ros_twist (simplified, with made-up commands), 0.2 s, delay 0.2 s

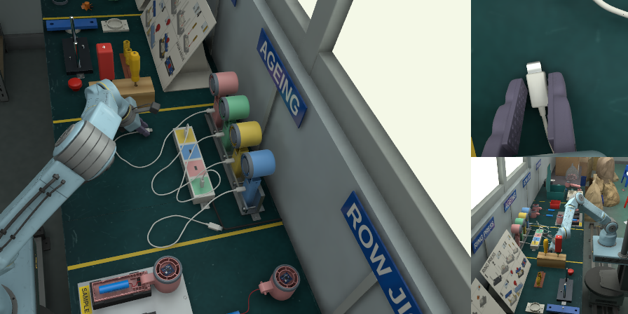R 533 403 15, 58 0 -81, -1 -100 -1, 21. Base. Camera 365 -483 1033, 31 56 -77, 94 -30 16

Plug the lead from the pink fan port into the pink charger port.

twist: {linear: {x: -0.010, y: -0.001, z: -0.006}, angular: {x: 0.03, y: -0.43, z: -0.01}}
gripper: {position: 0.021}
cmd_vel: {linear: {x: 0.000, y: 0.000}, angular: {z: 0.00}}
